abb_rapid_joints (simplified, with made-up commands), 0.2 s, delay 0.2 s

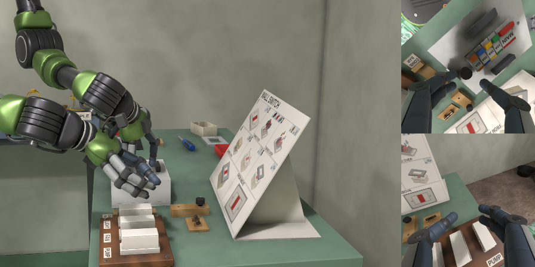R joints 12 -5 90 62 -59 35, 600 -220 143, 82 0 -57, 0 -100 0, 37, tips 0 -28 145, 12 27 146, -12 26 146. L joints -39 18 65 126 99 105, 513 30 99, 12 25 -96, 38 88 28, 41, tips 0 30 145, 12 -29 147, -12 -29 147. Torso joints 823. Base. Camera 888 -1170 468, -19 96 -22, 98 20 2
T_ROB_R: MoveAbsJ [11.7,-5.0,90.0,62.4,-58.6,34.8], v10, fine, tool0;
T_ROB_R: g_MoveTo 37.1;
T_ROB_R: Set_thumb [0.0,-27.6,145.4];
T_ROB_R: Set_index [11.5,26.8,146.4];
T_ROB_R: Set_middle [-11.5,26.4,146.2];
T_ROB_L: MoveAbsJ [-39.3,18.3,65.0,125.8,99.0,104.8], v10, fine, tool0;
T_ROB_L: g_MoveTo 41.1;
T_ROB_L: Set_thumb [0.0,29.7,145.0];
T_ROB_L: Set_index [11.5,-28.6,146.9];
T_ROB_L: Set_middle [-11.5,-28.5,146.8];
Set_torso [823.4];
Set_base [0.0,0.0,0.0];

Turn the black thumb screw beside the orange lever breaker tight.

T_ROB_R: MoveAbsJ [11.7,-5.2,90.4,62.4,-58.6,34.8], v10, fine, tool0;
T_ROB_R: g_MoveTo 37.7;
T_ROB_R: Set_thumb [0.0,-27.9,145.5];
T_ROB_R: Set_index [11.5,26.7,146.1];
T_ROB_R: Set_middle [-11.5,26.7,146.3];
T_ROB_L: MoveAbsJ [-37.3,15.5,69.4,125.8,98.4,102.6], v100, fine, tool0;
T_ROB_L: g_MoveTo 41.5;
T_ROB_L: Set_thumb [0.0,29.5,144.9];
T_ROB_L: Set_index [11.5,-28.8,146.9];
T_ROB_L: Set_middle [-11.5,-28.3,147.1];
Set_base [0.1,-0.1,0.0];
